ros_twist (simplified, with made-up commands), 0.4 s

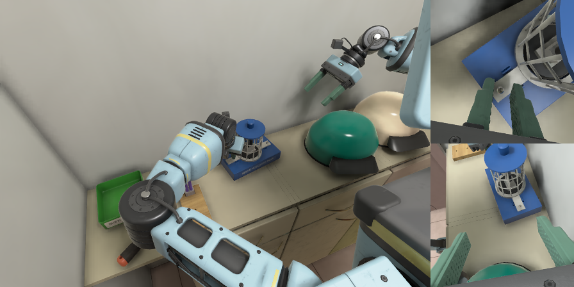R 561 -106 253, 0 72 -70, 100 0 0, 80. L 576 197 75, 28 -23 -93, -63 -77 0, 20. Base. Camera 56 400 690, 68 -20 -71, -34 -94 -6

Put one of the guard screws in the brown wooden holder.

right_twist: {linear: {x: 0.000, y: 0.000, z: 0.000}, angular: {x: 0.00, y: 0.00, z: 0.00}}
right_gripper: {position: 0.080}
left_twist: {linear: {x: 0.000, y: 0.000, z: -0.031}, angular: {x: 0.00, y: 0.00, z: 0.00}}
left_gripper: {position: 0.020}
cmd_vel: {linear: {x: 0.000, y: 0.000}, angular: {z: 0.000}}
